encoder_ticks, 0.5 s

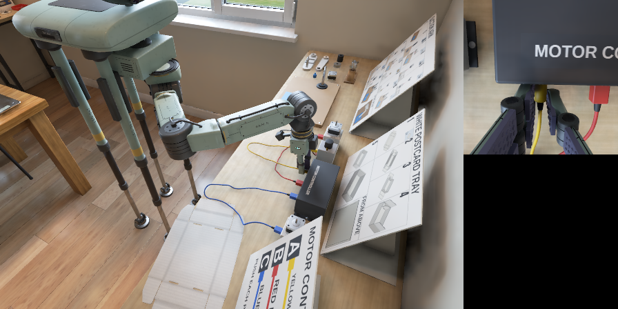R joints 51 97 -82 94 91 -91 43, 794 -35 48, 14 0 -99, 1 -100 0, 12. Torso joints 579. Base. Camera 907 -707 750, -36 62 -69, 89 46 -5
2631,3146,1111,3120,3087,1012,2536,12,579,0,0,2048

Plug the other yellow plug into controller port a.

2632,3145,1112,3118,3092,1009,2534,27,579,0,0,2048
